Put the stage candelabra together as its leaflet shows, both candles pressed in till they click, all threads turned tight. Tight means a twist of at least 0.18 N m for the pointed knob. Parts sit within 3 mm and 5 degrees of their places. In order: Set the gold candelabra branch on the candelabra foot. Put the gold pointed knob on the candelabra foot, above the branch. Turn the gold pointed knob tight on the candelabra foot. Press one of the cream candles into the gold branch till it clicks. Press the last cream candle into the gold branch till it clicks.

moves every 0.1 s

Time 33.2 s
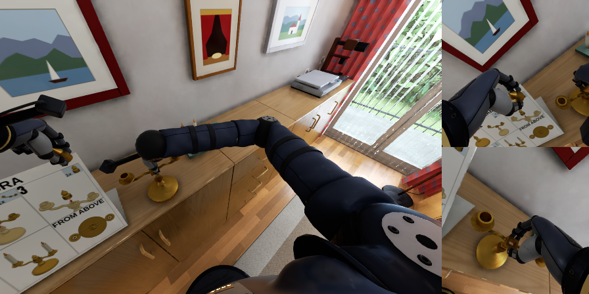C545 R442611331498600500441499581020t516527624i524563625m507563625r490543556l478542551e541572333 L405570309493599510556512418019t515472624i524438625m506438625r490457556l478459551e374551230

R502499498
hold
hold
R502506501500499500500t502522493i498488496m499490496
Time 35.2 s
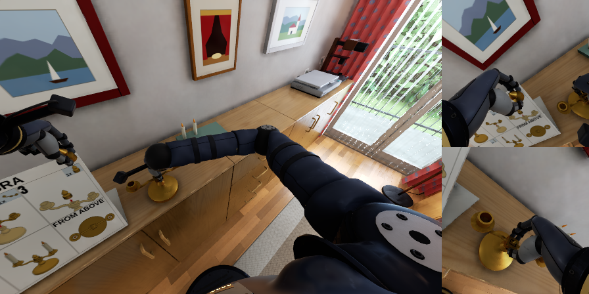C545 R441624332499600500437500578022t515526624i524563625m506564626r490543556l478542551e543579333 L407572310493599510562512423019t515472624i524438625m506438625r490457556l478459551e375551235

Rt500498500i500503500m500503500 L521514511499483498500e505502516
Rt500497500i500504500m500504500 L522515511499482498500e506498516
R503500499t500495500i500506500m500507500r500499502l500499501 L522515510499482498500e507496515
R502493500t500497500m500505500r500498504l500498504 L522515510499482498500e508494514
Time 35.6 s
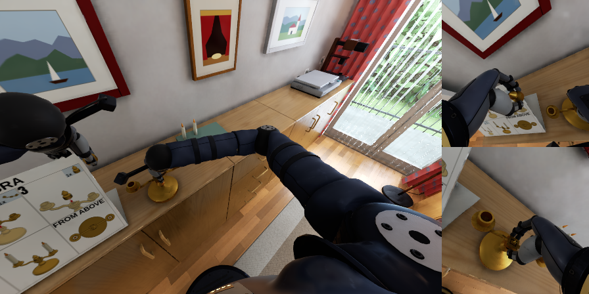C545 R441625331499600500436500577030t515523624i524568626m507569626r490543557l478541551e543579332 L414578314494600507580509441019t515472624i524438625m506438625r490457556l478459551e381549249

R502485500t500499500r500499503l500499503e477489498 L521515511499482498500e508495512
R503477499501500501500r500499506l501499505e478484499 L521515511499482498500e508494512
R507473497502500502500e482484500 L521515511499482498500e508492511
R517480489505498506500r500499505l501499504 L520514509499481499500e510488510
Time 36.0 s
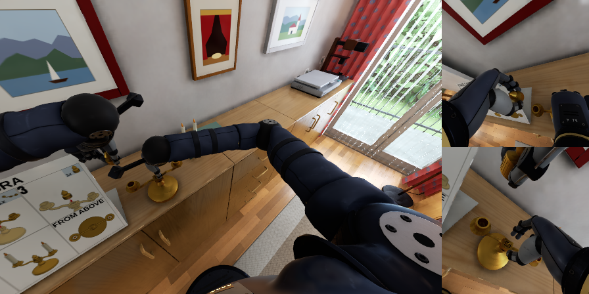C545 R442615331498600501436498577034t515522624i524571626m507571626r490541563l479539557e544574334 L423585320496600505593506464019t515472624i524438625m506438625r490457556l478459551e390544262

R526490481509495509500l500500502 L519513508499481499500e510489509
R531499479511495511500i499500500 L520513508499481499500e510492509
R529503480511495512500l500500501 L520514509499481499500e510496509
R524510483511494512500 L519515510499482499500e510499509
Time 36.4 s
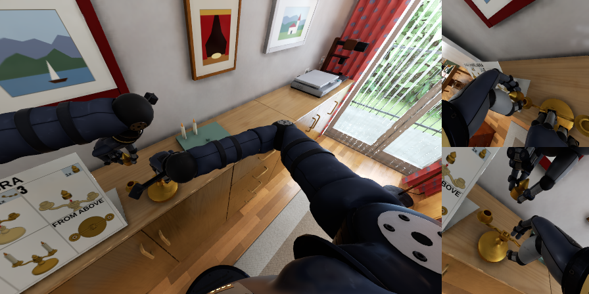C545 R452612323482597515433476571034t515522624i524571626m507571626r490540566l479539559e556577334 L430591324497600503600504491019t515472624i524438625m506438625r490457556l478459551e400538272

R518516487512494511500 L518516510499482498500e510501509
R513522490512495511500 L519517510499482498500e510501508
R510527493511495512500 L520521510500483498500e511501508
R508530495511495512500 L518528509500485498500e508504506
